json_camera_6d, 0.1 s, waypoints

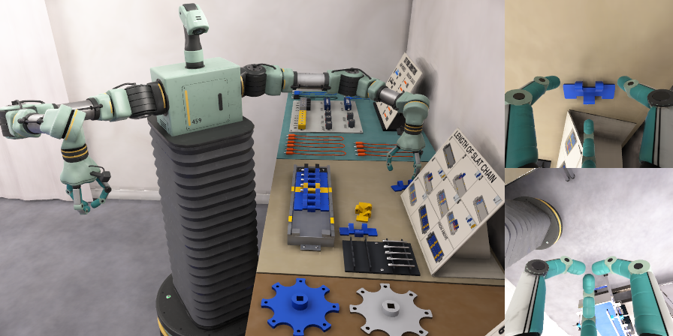R -426 107 1132, 4 89 45, -85 27 -45, 12, tips 0 -14 132, 12 7 132, -12 7 133. L 564 6 1584, 3 89 46, 78 -31 55, 96, tips 0 56 146, 49 -28 146, -48 -28 146. Base. Camera 807, -4 -89 -45
{"right": {"position": [-0.426, 0.107, 1.132], "rotation": [0.527, 0.367, -0.767, -0.849, 0.270, -0.455], "gripper": 0.012, "thumb": [0.000, -0.014, 0.132], "index": [0.012, 0.007, 0.132], "middle": [-0.012, 0.007, 0.133]}, "left": {"position": [0.564, 0.006, 1.584], "rotation": [-0.625, -0.341, 0.703, 0.780, -0.305, 0.546], "gripper": 0.096, "thumb": [0.000, 0.056, 0.146], "index": [0.049, -0.028, 0.146], "middle": [-0.048, -0.028, 0.146]}, "base": [0.000, 0.000, 0.000]}

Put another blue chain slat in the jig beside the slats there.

{"right": {"position": [-0.427, 0.107, 1.133], "rotation": [0.523, 0.367, -0.769, -0.851, 0.266, -0.452], "gripper": 0.012, "thumb": [0.000, -0.014, 0.132], "index": [0.012, 0.007, 0.133], "middle": [-0.012, 0.007, 0.133]}, "left": {"position": [0.566, 0.014, 1.589], "rotation": [-0.618, -0.341, 0.709, 0.785, -0.310, 0.536], "gripper": 0.096, "thumb": [0.000, 0.056, 0.146], "index": [0.049, -0.028, 0.146], "middle": [-0.048, -0.028, 0.146]}, "base": [0.000, 0.000, -0.001]}
